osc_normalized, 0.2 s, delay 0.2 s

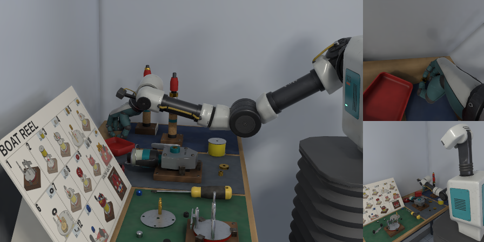R 705 -389 804, 15 14 -98, 70 -72 0, 6, tips 18 31 107, 18 60 109, 6 44 67, -9 40 59, -21 40 53. Base. Camera 564 1038 1334, -5 -95 -31, -100 4 4

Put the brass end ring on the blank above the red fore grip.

[0.000, 0.000, 0.000, 0.000, 0.000, 0.000, 1.00, 0.000, 0.000, 0.000, 0.000, 0.000, 0.000, 0.000, -0.004, 0.008, 0.000, 0.000, 0.000, -0.003, 0.001, 0.006, 0.000, 0.000, 0.000]
